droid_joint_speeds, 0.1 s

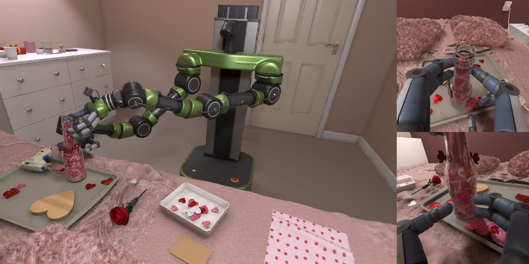R joints 32 52 59 -87 107 -156, 775 -387 670, 82 56 -9, 57 -82 -1, 29, tips 0 -24 129, 12 23 130, -12 23 130. L joints -39 80 31 28 -42 77, 811 -356 787, 89 -26 -37, -28 -96 0, 26, tips 0 22 145, 12 -21 146, -12 -23 147. Torso joints 67. Camera 1303 211 1099, -87 -25 -42, -30 95 5

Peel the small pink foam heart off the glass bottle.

[-0.06, 0.08, -0.16, -0.05, -0.06, -0.09, 0.83, 0.000, 0.041, -0.017, 0.000, -0.039, -0.007, 0.000, -0.039, -0.007, 0.00, 0.00, 0.00, 0.00, 0.00, 0.00, 0.91, 0.000, 0.000, 0.000, 0.000, 0.000, 0.000, 0.000, 0.000, 0.000, 0.000]
